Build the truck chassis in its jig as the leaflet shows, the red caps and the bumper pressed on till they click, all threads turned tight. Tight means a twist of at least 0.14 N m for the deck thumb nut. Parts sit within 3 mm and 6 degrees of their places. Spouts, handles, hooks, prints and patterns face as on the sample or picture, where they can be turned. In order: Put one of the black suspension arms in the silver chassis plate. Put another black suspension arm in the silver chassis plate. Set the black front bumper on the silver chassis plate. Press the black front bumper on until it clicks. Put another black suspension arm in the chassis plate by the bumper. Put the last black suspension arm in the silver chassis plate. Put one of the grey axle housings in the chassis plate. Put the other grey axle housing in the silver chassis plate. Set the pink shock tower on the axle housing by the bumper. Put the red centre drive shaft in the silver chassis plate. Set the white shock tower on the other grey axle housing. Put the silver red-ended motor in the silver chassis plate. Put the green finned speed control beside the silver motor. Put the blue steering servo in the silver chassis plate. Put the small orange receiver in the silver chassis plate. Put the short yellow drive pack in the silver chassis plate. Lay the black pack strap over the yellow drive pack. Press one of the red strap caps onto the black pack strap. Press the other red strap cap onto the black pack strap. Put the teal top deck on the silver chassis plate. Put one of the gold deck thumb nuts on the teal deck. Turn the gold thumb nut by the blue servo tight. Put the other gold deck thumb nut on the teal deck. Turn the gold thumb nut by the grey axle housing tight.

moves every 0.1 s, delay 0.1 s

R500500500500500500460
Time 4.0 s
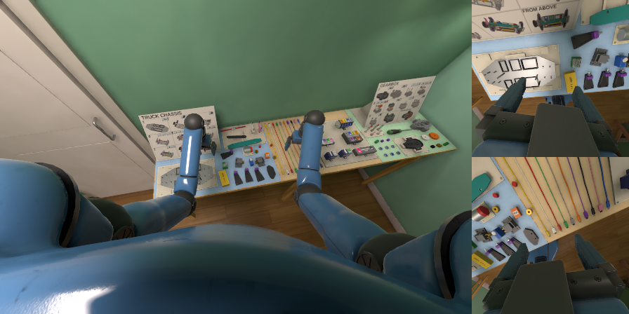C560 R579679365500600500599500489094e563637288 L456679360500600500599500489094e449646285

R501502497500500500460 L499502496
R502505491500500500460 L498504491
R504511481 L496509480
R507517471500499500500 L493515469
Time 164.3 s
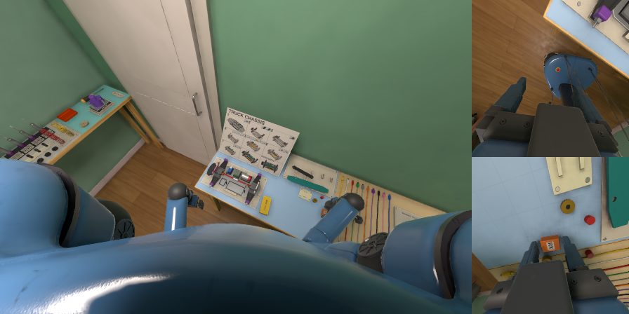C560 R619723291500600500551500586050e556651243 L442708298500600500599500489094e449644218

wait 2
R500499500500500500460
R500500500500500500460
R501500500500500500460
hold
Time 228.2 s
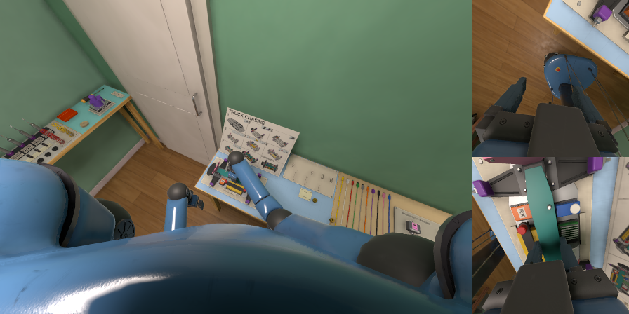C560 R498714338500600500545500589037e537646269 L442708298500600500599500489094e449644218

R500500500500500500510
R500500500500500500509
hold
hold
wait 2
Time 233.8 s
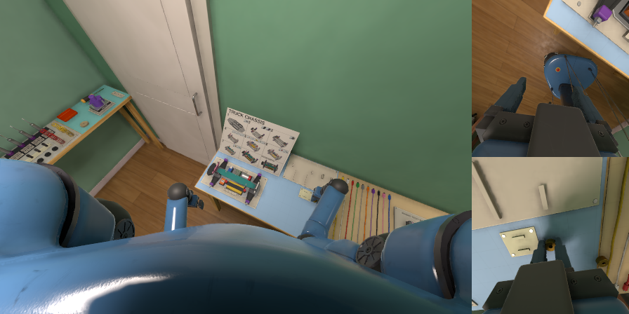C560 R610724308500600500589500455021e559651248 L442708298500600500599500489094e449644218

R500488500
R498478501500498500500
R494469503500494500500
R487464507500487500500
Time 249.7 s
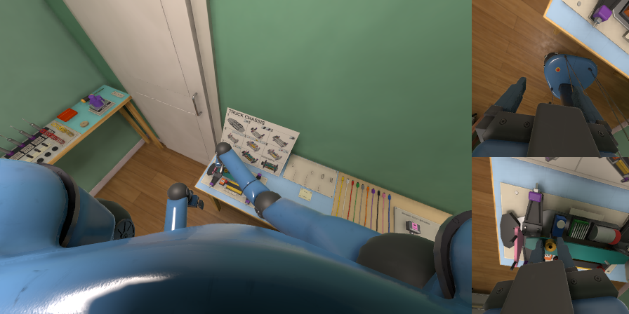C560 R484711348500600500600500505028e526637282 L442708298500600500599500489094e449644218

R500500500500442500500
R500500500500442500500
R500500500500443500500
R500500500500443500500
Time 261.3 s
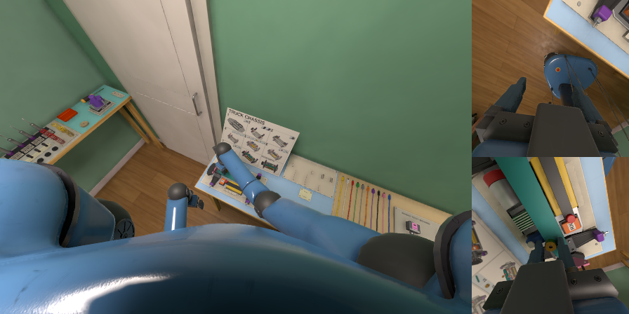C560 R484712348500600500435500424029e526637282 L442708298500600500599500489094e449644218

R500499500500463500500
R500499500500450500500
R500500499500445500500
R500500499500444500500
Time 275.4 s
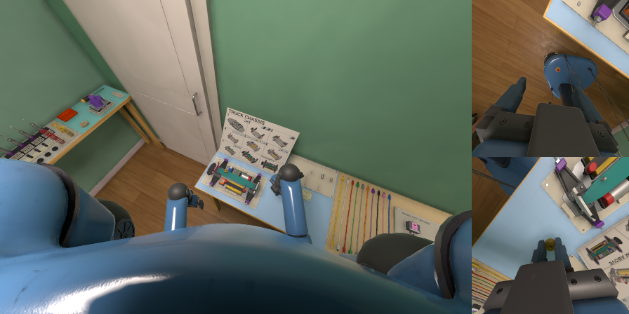C560 R547696314500600500441500581020e553651235 L442708298500600500599500489094e448644218

R456501519500458501500
R456501518500458501500
R458504517500460501500
R462510515500464501500
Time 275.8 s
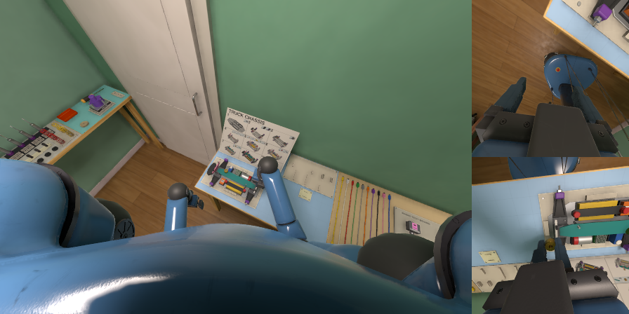C560 R528697321501600500404501529020e551651246 L442708298500600500599500489094e449644218

R470518512500471501500
R479524509501479501500
R488520505501489500500
R495512502500496500500
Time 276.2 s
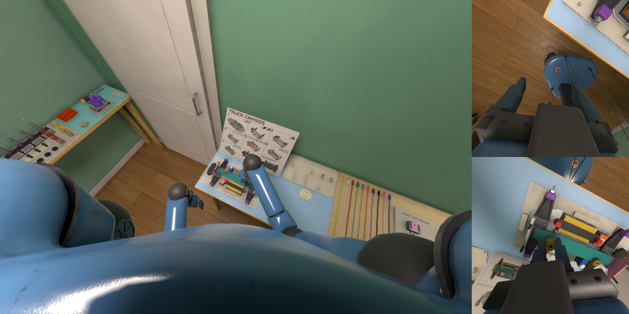C560 R514704327500600500401500484020e547650254 L442708298500600500599500489094e449644218

R499506500
R500502500500499500500
hold
hold
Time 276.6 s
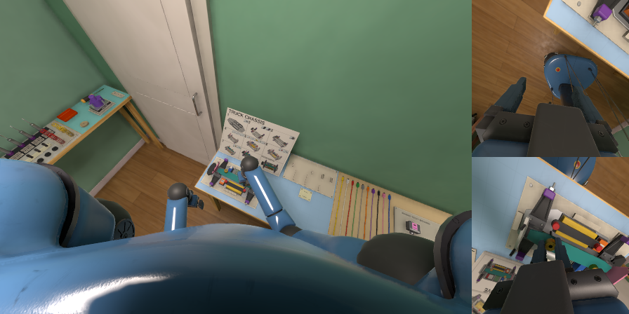C560 R513708327500600500402500479020e546650255 L442708298500600500599500489094e449644218

R500500500
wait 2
R500500500
R500501500
R500502500
R500503500
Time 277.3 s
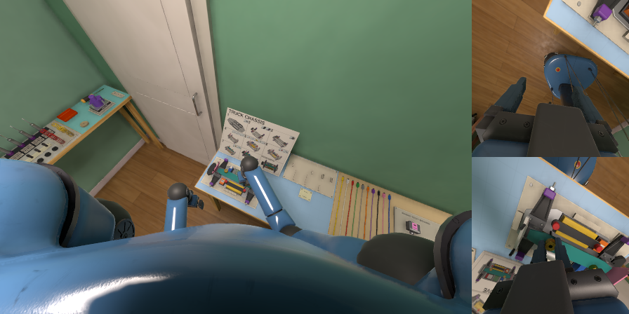C560 R513708328500600500402500479020e546650255 L442708298500600500599500489094e449644218

R500504500
R500505499
R500505500501500500500
R500503500
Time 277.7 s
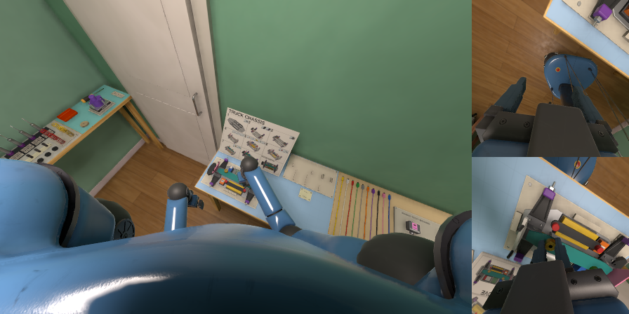C560 R513710328500600500402500479020e546650255 L442708298500600500599500489094e449644218

R501501500
hold
hold
hold
hold
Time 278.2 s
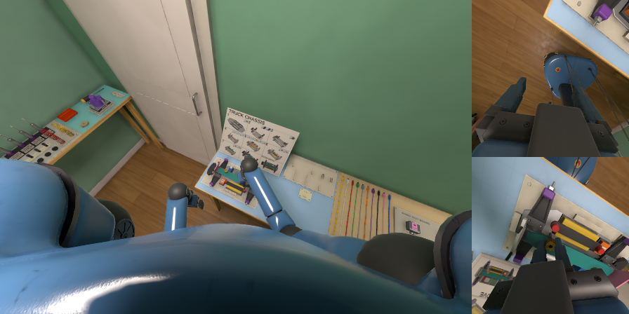C560 R513711328500600500402500479020e547650255 L442708298500600500599500489094e449644218

R501501500500514500500
R501501500500529500500
R501501500500543500500
R501501500500553500500
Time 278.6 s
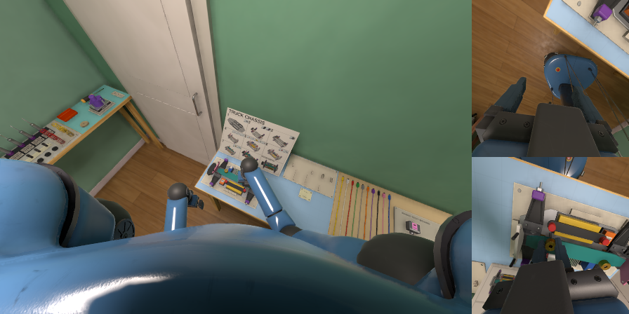C560 R513711328500600500400500509020e546650255 L442708298500600500599500489094e449644218

R501501500500557500500
R501501500500558500500
R501501500500559500500
R501501500500559500500
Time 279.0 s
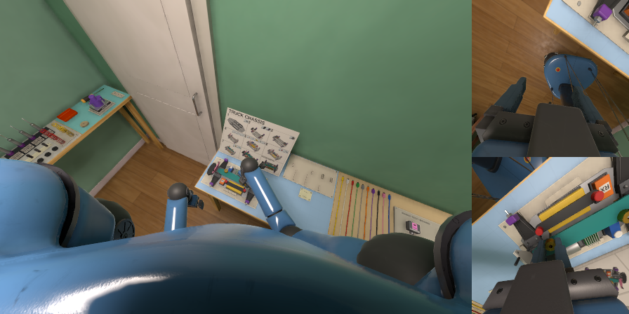C560 R513711328500600500442500582020e546650255 L442708298500600500599500489094e449644218

R501501500500559500500
R501501500500559500500
R501501500500558500500
R500501500500558500500
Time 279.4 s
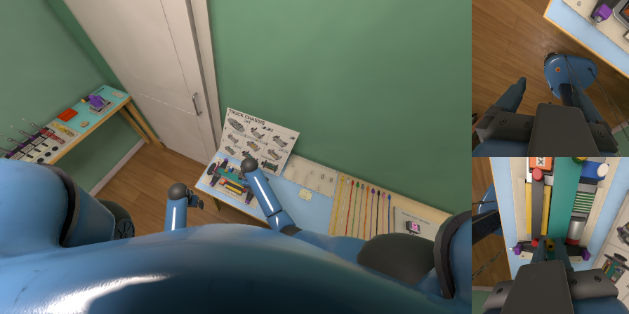C560 R513711327500600500528500596020e547650255 L442708298500600500599500489094e449644218

R500501500500558500500
R500501500500558500500
R501501501500559500500
R501501501500559500500
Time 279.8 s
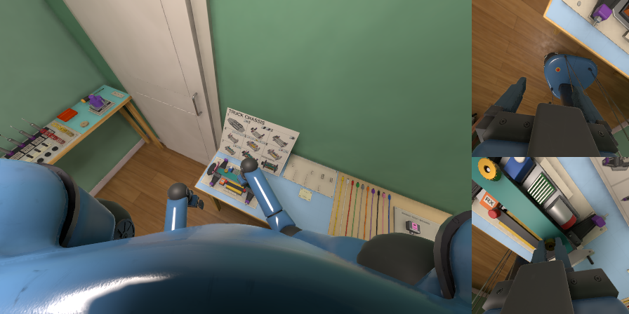C560 R512711327500600500592500540020e546650255 L442708298500600500599500489094e449644218

R501501501500559500500
R501501501500558500500
R501501501500559500500
R501501501500559500500
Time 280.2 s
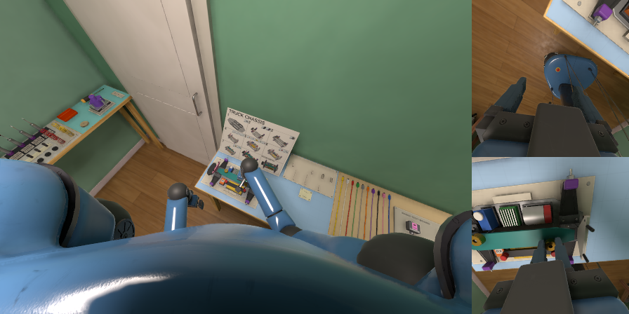C560 R513711327500600500588500453020e547650255 L442708298500600500599500489094e449644218

R501501501500558500500
R501501501500558500500
R501501501500559500500
R501501501500559500500
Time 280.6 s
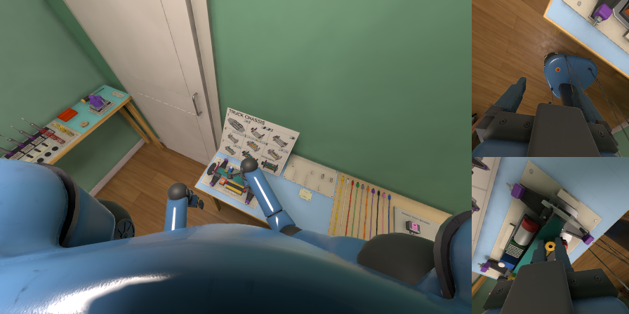C560 R512711327500600500519500402020e547650255 L442708298500600500599500489094e449644218

R501501501500558500500
R501501500500556500500
R501501500500548500500
R501501500500535500500
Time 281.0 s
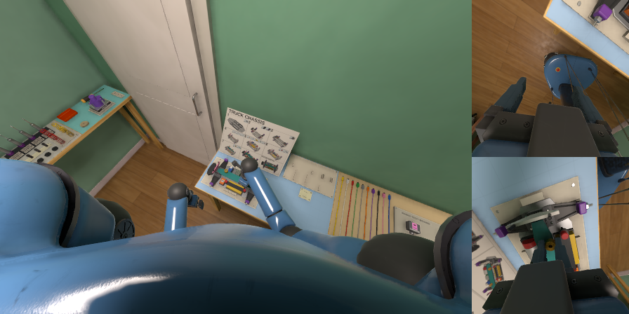C560 R512711328500600500438500421020e546650255 L442708298500600500599500489094e449644218

R501501500500519500500
R501501500500507500500
hold
hold
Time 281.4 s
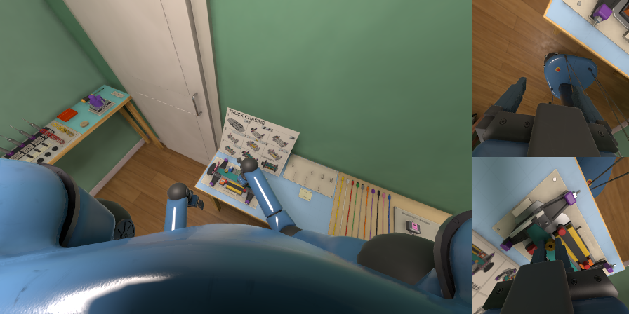C560 R512711328500600500421500439020e546650255 L442708298500600500599500489094e449644218

R501501500500498500510
R501501500500494500508
R501501500500485500500
R501501500500475500500
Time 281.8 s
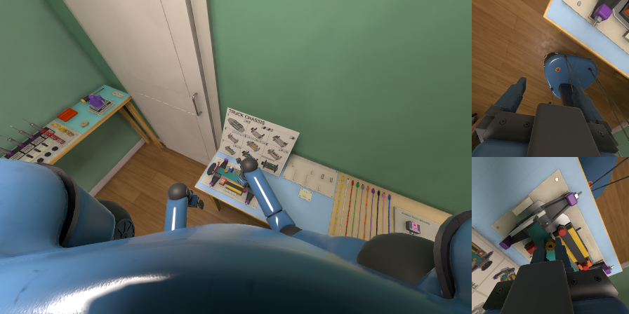C560 R512711328500600500425500434020e546650255 L442708298500600500599500489094e449644218

R501501500500460500500
R501500500500448500500
R500499500500443500500
R500499499500442500500
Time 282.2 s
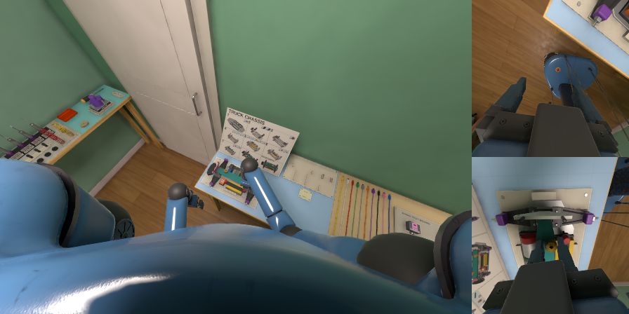C560 R513711327500600500482500402028e546650255 L442708298500600500599500489094e448644218

R500500499500443500500
R500500500500443500500
R500500500500442500500
R500500500500442500500
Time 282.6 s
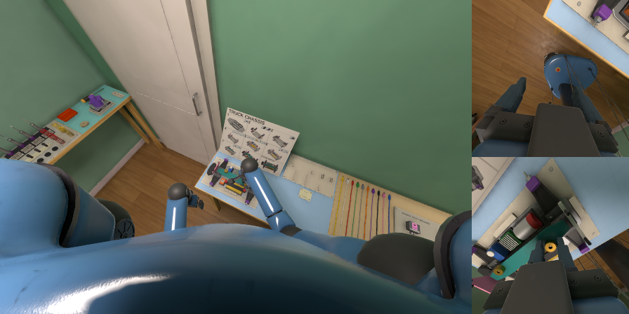C560 R513711327500600500565500424028e547650255 L442708298500600500599500489094e449644218

R500500500500442500500
R500500500500442500500
R500500500500443500500
R500499500500443499500
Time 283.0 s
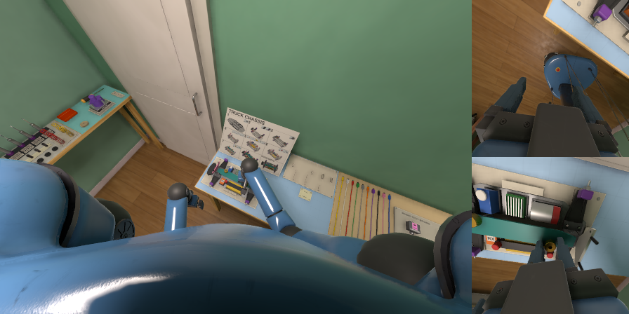C560 R513711327500600500600500503028e546650255 L442708298500600500599500489094e449644218

R500499500500442499500
R500500500500442500500
R500500500500442500500
R500500500500442500500
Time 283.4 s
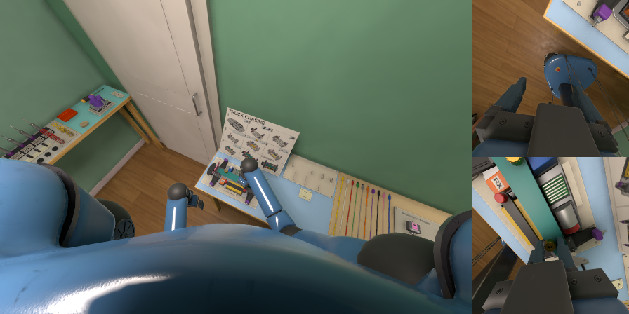C560 R513711327500600500561500579028e546650255 L442708298500600500599500489094e449644218

R500500500500442500500
R500500500500443500500
R500500500500443500500
R500500500500442500500
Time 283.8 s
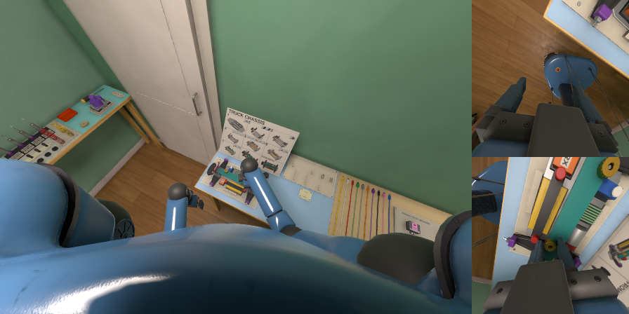C560 R513711327500600500477500597028e546650255 L442708298500600500599500489094e449644218

R500500500500442500500
R500499500500443500500
R500499500500442500500
R500500500500444500472
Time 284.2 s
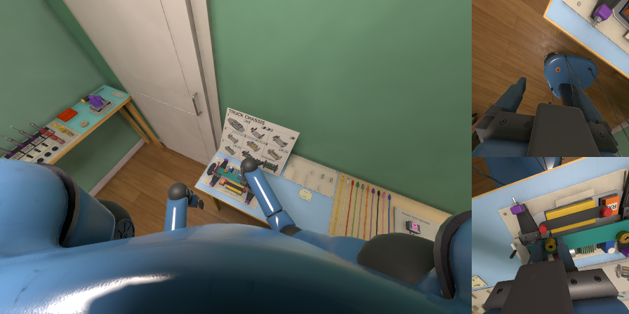C560 R513711327500600500410500543028e546650255 L442708298500600500599500489094e449644218

R500500500500454500500
R500500500500466500500
R500500500500483500500
R501500499500500500500
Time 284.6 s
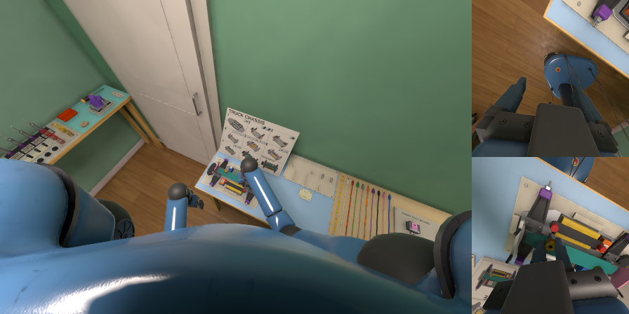C560 R512711328500600500402500482021e546650255 L442708298500600500599500489094e449644218

R501500499500514500500
R501500499500525500500
R501500499500539500500
R501500499500552500500
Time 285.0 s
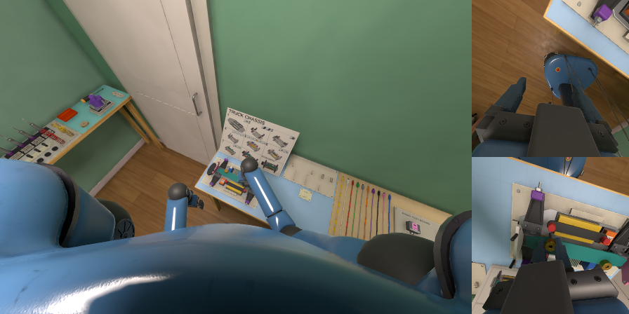C560 R513711327500600500400500510021e547650255 L442708298500600500599500489094e449644218

R501500499500557500500
R500500500500557500500
R500500500500558500500
R500500500500558500500
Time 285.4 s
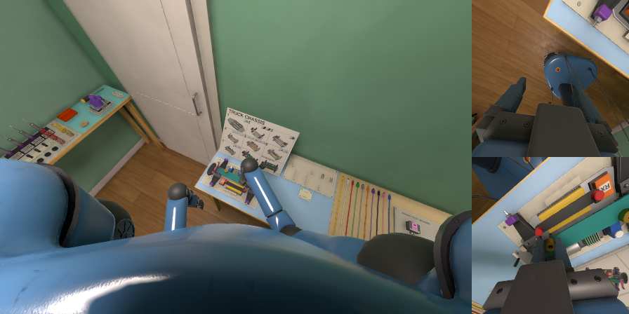C560 R513711327500600500443500582021e546650255 L442708298500600500599500489094e449644218

R500500500500558500500
R500500500500558500500
R500500500500557500500
R500500500500558500500
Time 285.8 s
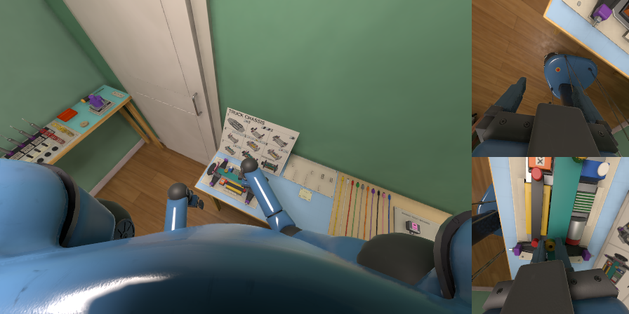C560 R513711327500600500528500596021e546650255 L442708298500600500599500489094e449644218

R500500501500558500500
R500500501500557500500
R500500501500557500500
R500500501500558500500
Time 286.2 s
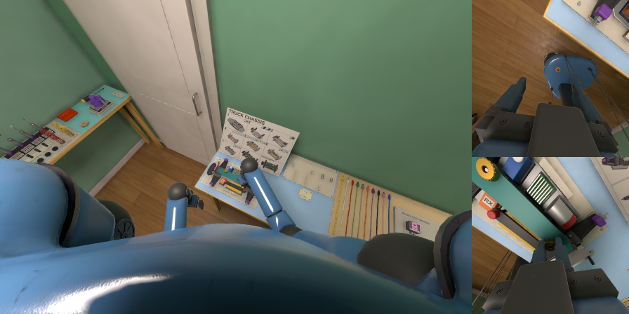C560 R513711327500600500592500539021e546650255 L442708298500600500599500489094e449644218

R500500501500558500500
R501500501500558500500
R501500501500558500500
R501500501500558500500
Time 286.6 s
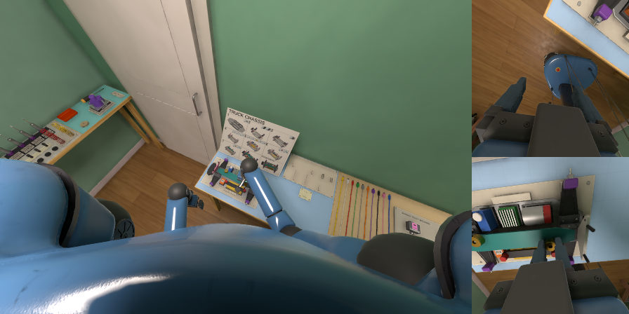C560 R512711327500600500588500452021e547650255 L442708298500600500599500489094e449644218

R501500501500558500500
R501500501500558500500
R501500501500557500500
R502500501500557500500
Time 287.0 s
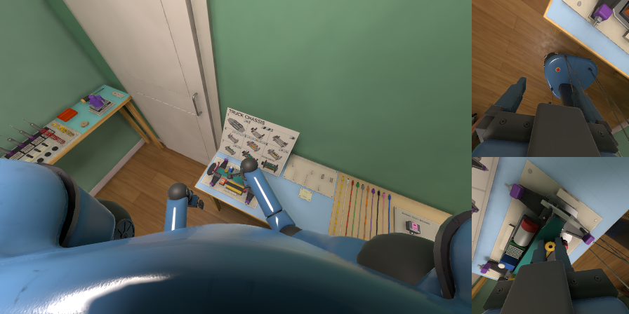C560 R512711327500600500518500402021e546650255 L442708298500600500599500489094e449644218

R502500500500558500500
R502500500500557500500
R502500500500547500500
R502500500500534500500
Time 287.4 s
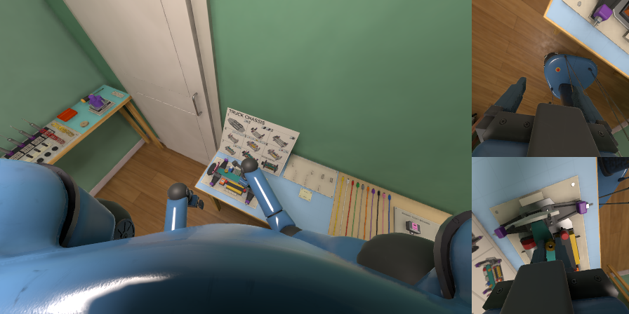C560 R512711327500600500438500422021e547650255 L442708298500600500599500489094e449644218

R501500500500519500500
hold
hold
hold
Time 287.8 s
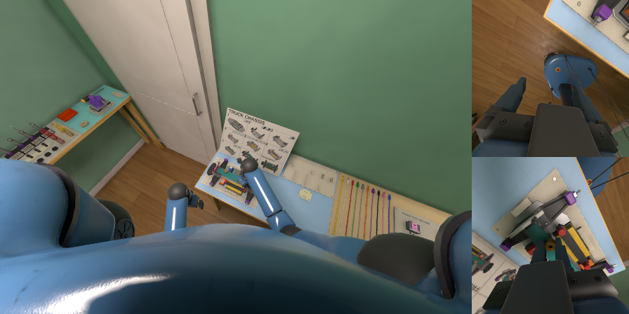C560 R512711328500600500421500439021e547650255 L442708298500600500599500489094e449644218

R501500500500498500510
R501500499500494500508
R501500499500485500500
R501500500500475500500
R501499500500461500500
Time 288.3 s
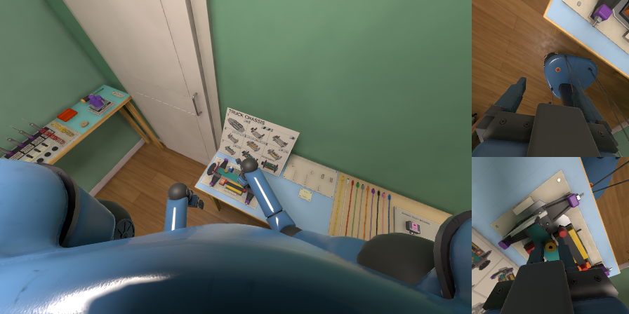C560 R512711327500600500428500430031e547650255 L442708298500600500599500489094e449644218

R500499500500448500500
R499500500500443500500
R500500500500442500500
R500500500500443500500
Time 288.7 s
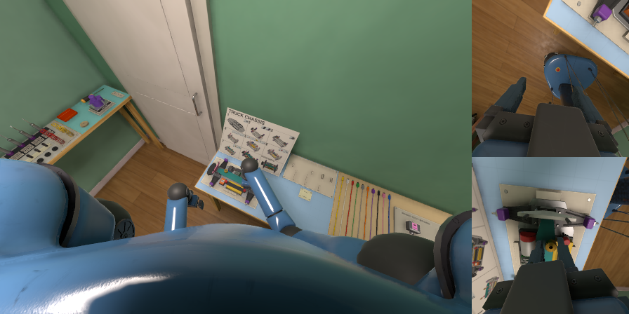C560 R513711327500600500493500400029e546650255 L442708298500600500599500489094e449644218

R500500500500443500500
R500500500500442500500
R500500500500442500500
R500499500500443500500
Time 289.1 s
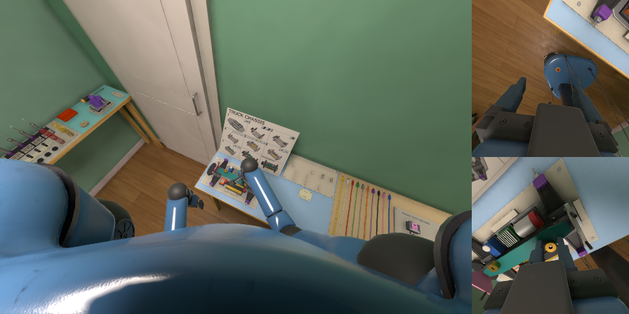C560 R513711327500600500573500432029e546650255 L442708298500600500599500489094e449644218

R500499500500443500500
R500500500500442500500
R500500500500442500500
R500500500500443500500
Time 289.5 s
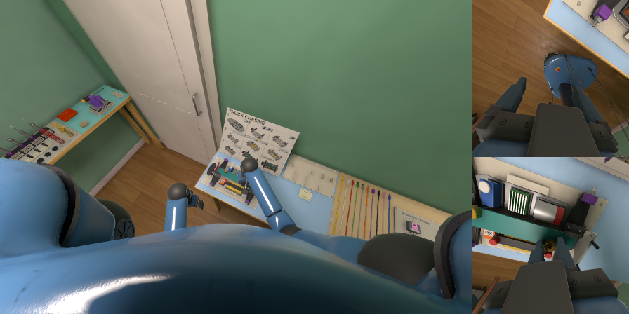C560 R513711327500600500599500514029e546650255 L442708298500600500599500489094e449644218

R500500500500442500500
R500500500500442500500
R500499500500442500500
R500499500500442500500
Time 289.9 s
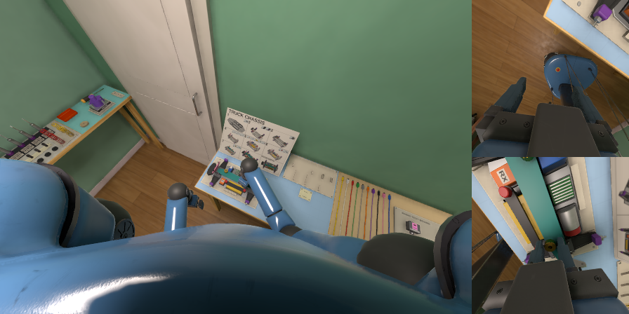C560 R513711327500600500552500585029e546650255 L442708298500600500599500489094e449644218

R500500500500443500500
R500500500500443500500
R500500500501442500500
R500500500501442500500
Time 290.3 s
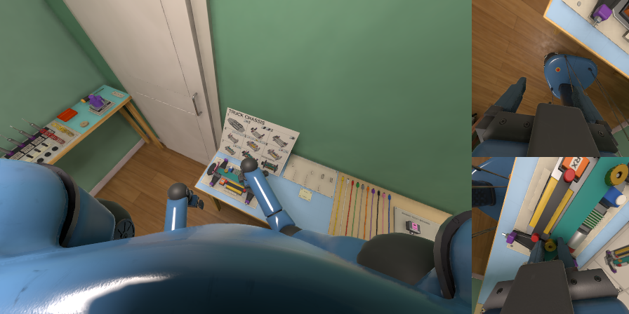C560 R513711327500600500466500594029e546650255 L442708298500600500599500489094e449644218

R500500499500443500500
R500500499500442500500
R500500500500444500472
R500499500500453500500
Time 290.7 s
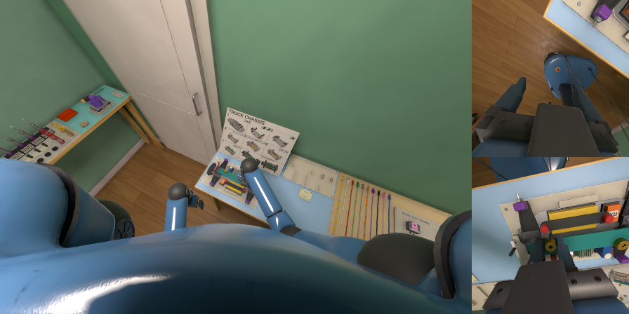C560 R513711327500600501406500533029e546650255 L442708298500600500599500489094e449644218

R500499500500466500500
R500500500500483500500
R501500500500499500500
R501500500500514500500
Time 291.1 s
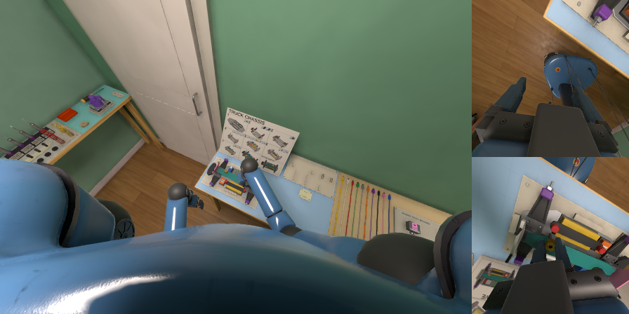C560 R512711327500600500402500481021e547650255 L442708298500600500599500489094e449644218

R501500500500526500500
R501500500500540500500
R501500500500552500500
R501500500500556500500
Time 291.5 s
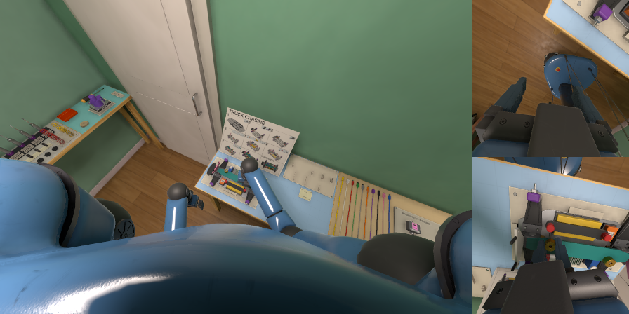C560 R513711327500600501402500520021e547650255 L442708298500600500599500489094e449644218

R501500500500557500500
R500500500500558500500
R500500500500559500500
R500500500500558500500
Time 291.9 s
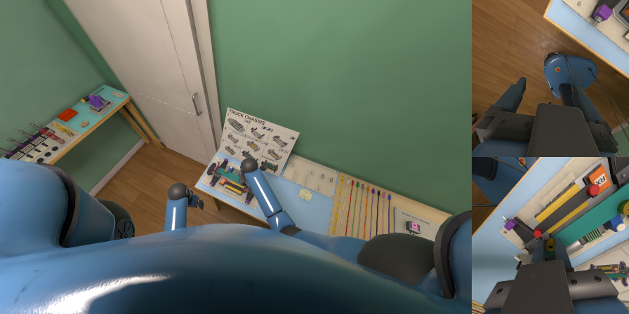C560 R513711327500600501453500588021e547650255 L442708298500600500599500489094e449644218

R500500500500557500500
R500500500500557500500
R500500500500558500500
R500500500500558500500
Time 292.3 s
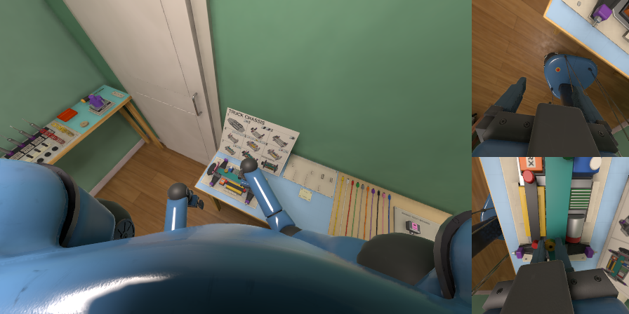C560 R513711327501600500538500592021e546650255 L442708298500600500599500489094e449644218

R501500501500558500500
R501500501500558500500
R501500501500558500500
R501500501500557500500
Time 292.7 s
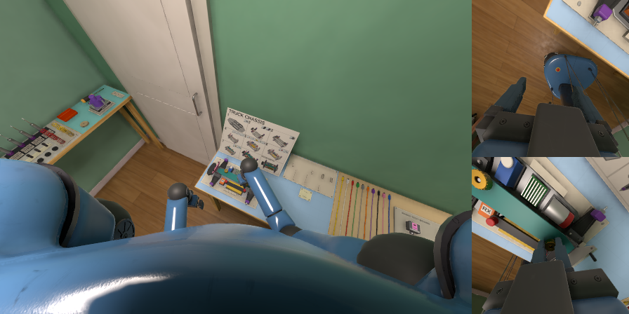C560 R513711327500600500596500528021e546650255 L442708298500600500599500489094e449644218

R501500501500557500500
R501500501500558500500
R501500501500558500500
R501500501500558500500
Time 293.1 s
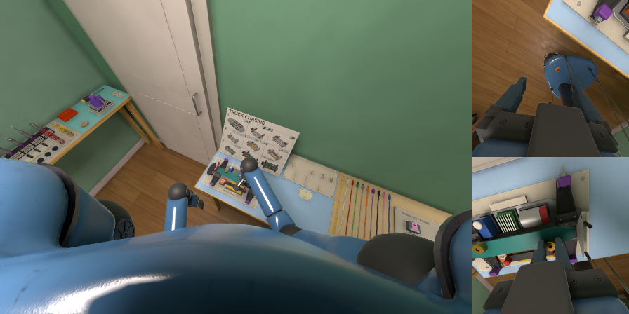C560 R513711327500600499582500443021e546650255 L442708298500600500599500489094e449644218

R501500501500558500500
R501500500500558500500
R501500500500558500500
R501500500500557500500
